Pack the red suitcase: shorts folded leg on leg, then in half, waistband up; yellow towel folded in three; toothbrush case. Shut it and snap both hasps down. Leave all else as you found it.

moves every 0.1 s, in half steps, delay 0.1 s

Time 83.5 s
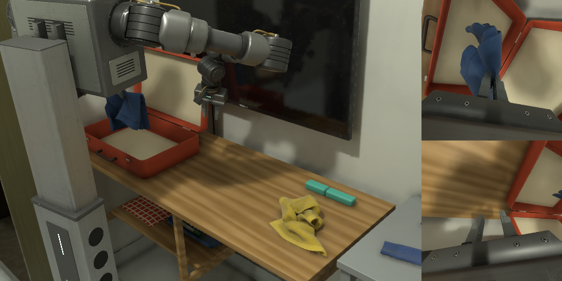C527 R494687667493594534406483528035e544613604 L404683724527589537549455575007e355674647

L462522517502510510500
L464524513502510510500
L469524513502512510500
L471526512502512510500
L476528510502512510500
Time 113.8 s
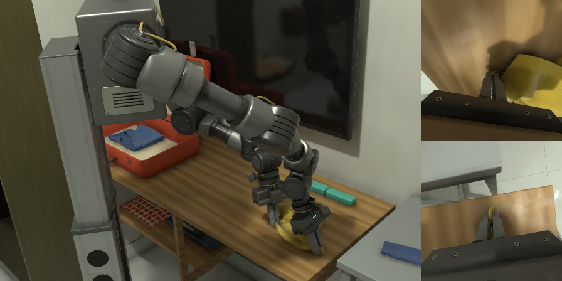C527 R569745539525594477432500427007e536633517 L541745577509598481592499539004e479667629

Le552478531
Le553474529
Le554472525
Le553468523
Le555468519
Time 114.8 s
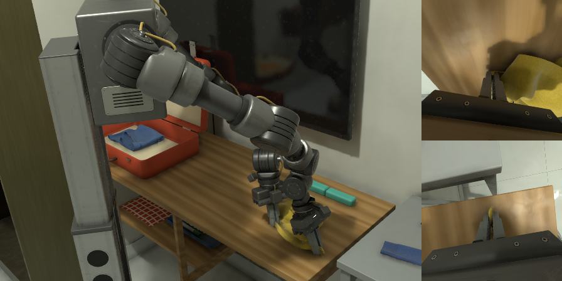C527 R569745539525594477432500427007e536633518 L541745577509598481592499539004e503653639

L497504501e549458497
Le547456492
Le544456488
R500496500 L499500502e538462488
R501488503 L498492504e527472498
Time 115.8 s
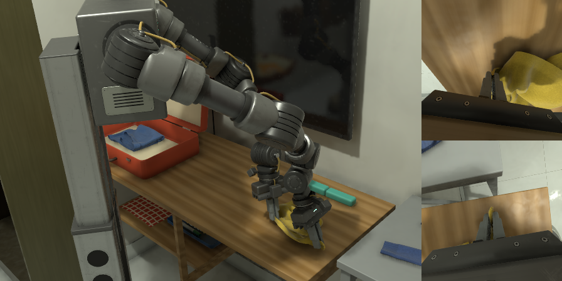C527 R569739540525594477432501427007e539629515 L541739578509598481592500539004e517639642

R502462505 L503462508e512484518
R504460506 L504460506
R503458508501502498500 L506458507503500499500
R503456508503502497500 L506454507504502495500
R505452509508504492500 L506452507504502491500
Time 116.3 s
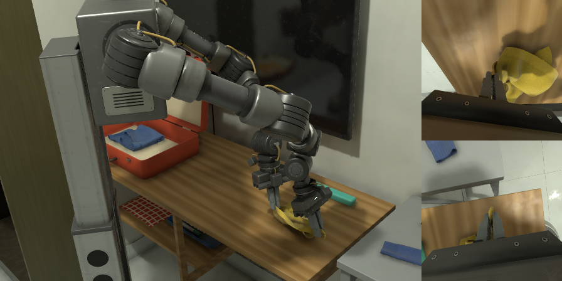C527 R570729542526594478431502427007e543623513 L542730580510598482592498539004e519635646

R506450507510506491500 L509450508505502487500
R505448509511508489500e517466470 L509450508506502485500
R505448509511508489500e515466474 L511448509508502486500
R506446511512508488500 L511446511508502486500
R506446511512508488500 L512444512509504484500
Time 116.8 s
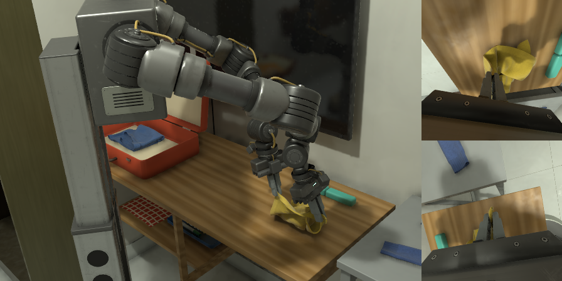C527 R571717544533593484428514432007e546615506 L545718582520597486592486537004e522629649

R507444509514508488500 L514442513507504483500
R507442509514508488500 L514442513507504483500e522462500
R507440509514510487500 L516442513509502484500e526454496
R506440511513510486500 L516440513510502482500e525454491
R508438512513510486500 L518438514510502482500e524454489
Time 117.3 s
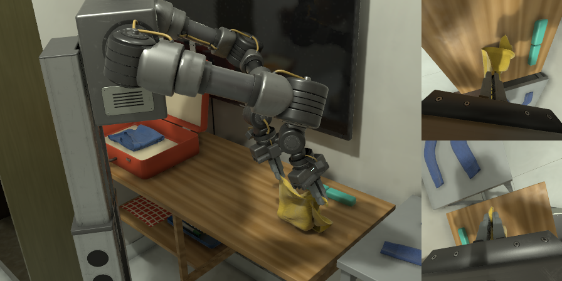C527 R573703547542591492426529440007e549608500 L548704585533594492590472533004e527620650

R508440512512508488500 L515438515508504482500e525446487
R508438512514508488500 L519436517508504482500e530430480
R509436510514510487500e510462491 L521436518510502482500e532422477
R508436512514510487500e511452500 L523436516510502482500e530418471
R508436512513510486500e513440510 L522436516510502482500e526418465
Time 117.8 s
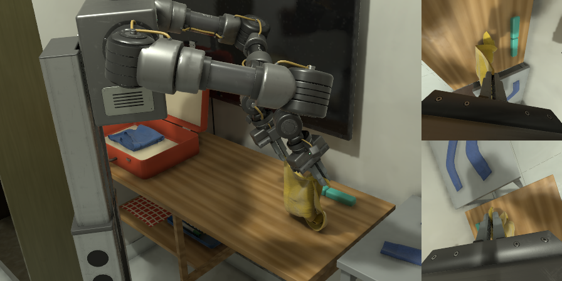C527 R575689549551586498425543449007e551600497 L552689589545589497586457529004e534605646

R508438512513508486500e513436516 L523438518510502482500e522414468
R507438514513508486500e510434517 L522438520510502482500e520418467
R510436513514508487500e509430519 L524438521510504482500e511414468
R509438510514510488500e507436520 L524438519510504482500e510412467
R509438510512510488500e503442519 L526438520508502482500e504414460
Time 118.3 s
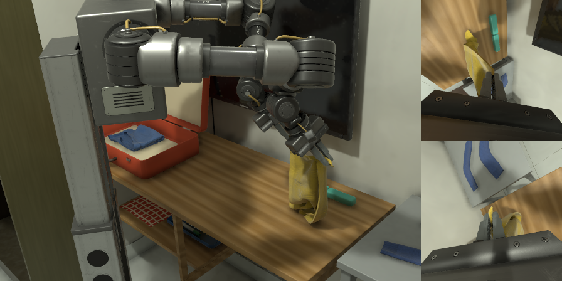C527 R577674552560580503427556460007e553585501 L558675593558582502579444523004e538585639

R508440512512508488500e501442522 L527438518508502482500e501416461
R509442510513508486500e499442523 L524440519509502484500e498422464
R511442511513508486500e499442523 L526442520509502484500e493422465
R508442512512508488500e495442526 L526444520509502484500e492428468
R511444511511508489500e493442527 L527446518507502483500e491438475
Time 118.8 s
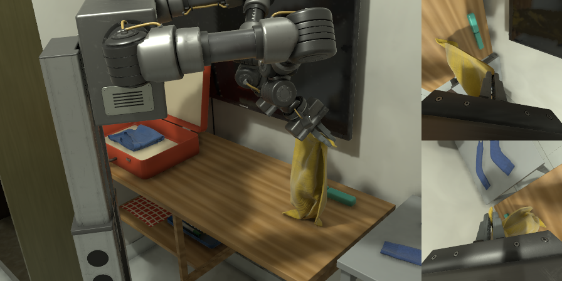C527 R579660555568573507431567471007e553572506 L564661598568573506571432518004e537566631

R509446510511508489500e493444527 L525446517507502483500e488440473
R509448508511508489500e489444530 L525446517506502485500e486440477
R507450509511508489500e487444531 L525448517508502486500e487448484
R508452508511508489500e489454526 L525452517508502486500e491464496
R507454509509506489500e489462521 L525454517508502486500e493470501
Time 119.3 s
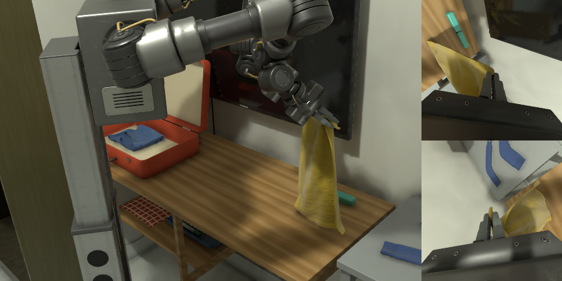C527 R581649557574567508436574481007e551559513 L570649601576565508564424513004e534554627

R509456508508506491500e487456525 L525456517505502487500e491472505
R509460508508506491500e485452526 L524458515505502487500
R508460508508506492500e485460526 L522462514505502489500
R504464506508504492500e489472515 L521464513505502489500
R504466506508504492500e490476513 L519466512504502491500
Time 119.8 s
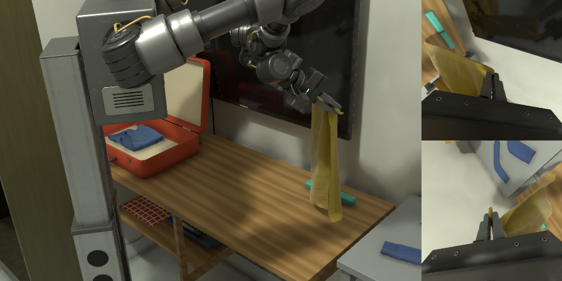C527 R583639559579561509440580489007e548550518 L575639605582557509557418508004e533548629

R506470507507504494500e487474514 L517468512504500491500
R507476505504504495500e488478517 L516474509503500493500
R503484503503502497500e491484511 L508484506502500494500
hold
hold
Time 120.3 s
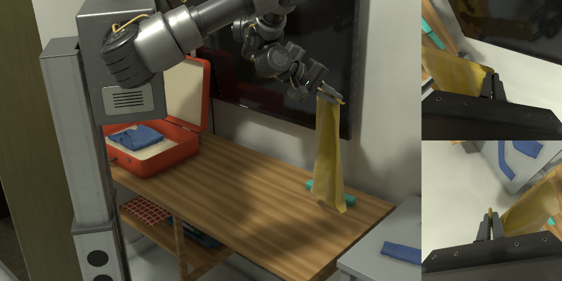C527 R584634560581557510443582493007e546546520 L578634607584553510553415507004e532546630

hold
R501500498
hold
L500500500
hold
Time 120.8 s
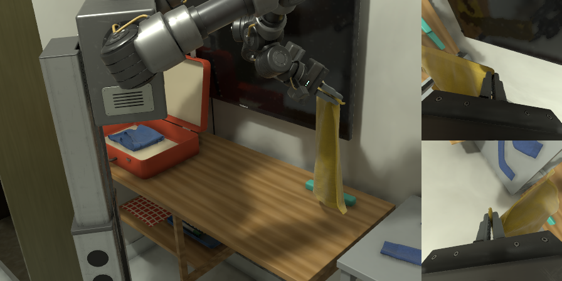C527 R584634560581557510443582493007e545546520 L578634607584553510552415506004e532546630

B500500501
B500500508
B500500520
B500500535
R499498506 L499500506 B500500547
